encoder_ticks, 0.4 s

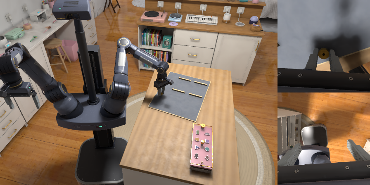R joints -12 11 14 67 -22 110 20, 395 -204 1285, 0 0 -100, 0 -100 0, 110. L joints 5 -63 -73 119 -68 73 -24, -93 489 923, 0 0 -100, 59 -80 0, 25. Torso joints 531. Base. Camera 1144 317 1983, -76 1 -65, 2 100 -1
1910,2168,2208,2812,1799,3304,2274,110,2108,1335,1223,3400,1278,2879,1774,25,531,0,0,2048

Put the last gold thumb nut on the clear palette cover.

1910,2168,2208,2811,1799,3305,2274,110,2068,1443,1285,3399,1372,2876,2024,0,531,0,0,2048
